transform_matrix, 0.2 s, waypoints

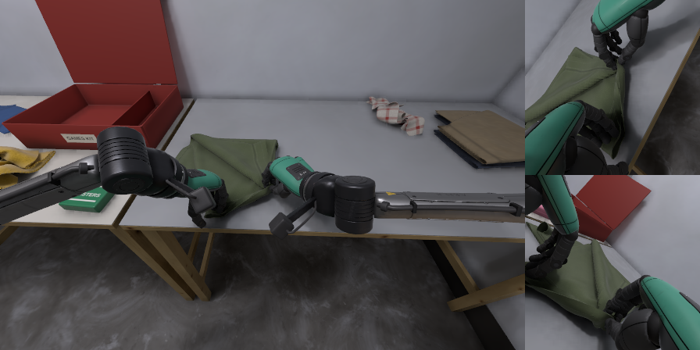R 534 -25 29, 36 21 -91, 79 45 42, 0, tips 15 48 120, 24 60 126, 5 59 126, -13 51 122, -28 53 109. L 466 113 21, -11 7 -99, -86 50 13, 33, tips 15 -23 125, 21 -72 126, 4 -71 125, -12 -71 122, -28 -73 109. Base. Head 0 27. Camera 227 0 382, 71 0 -71, 0 -100 0
right matrix: -0.497 0.791 0.356 0.534 0.868 0.449 0.213 -0.025 0.009 0.415 -0.910 0.029; gripper: 0.000; thumb: 0.015 0.048 0.120; index: 0.024 0.060 0.126; middle: 0.005 0.059 0.126; ring: -0.013 0.051 0.122; little: -0.028 0.053 0.109
left matrix: -0.503 -0.858 -0.108 0.466 -0.864 0.498 0.073 0.113 -0.009 0.130 -0.991 0.021; gripper: 0.033; thumb: 0.015 -0.023 0.125; index: 0.021 -0.072 0.126; middle: 0.004 -0.071 0.125; ring: -0.012 -0.071 0.122; little: -0.028 -0.073 0.109
base: 0.000 0.000 0.000
head: -0.001 0.472

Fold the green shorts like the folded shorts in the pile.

right matrix: -0.496 0.792 0.356 0.534 0.868 0.448 0.213 -0.025 0.009 0.415 -0.910 0.030; thumb: 0.021 0.077 0.101; index: 0.019 0.034 0.114; middle: 0.005 0.043 0.119; ring: -0.013 0.052 0.122; little: -0.028 0.054 0.109
left matrix: -0.505 -0.856 -0.110 0.466 -0.863 0.500 0.074 0.113 -0.008 0.132 -0.991 0.020; gripper: 0.031; index: 0.021 -0.067 0.125; middle: 0.004 -0.070 0.125; ring: -0.012 -0.070 0.122
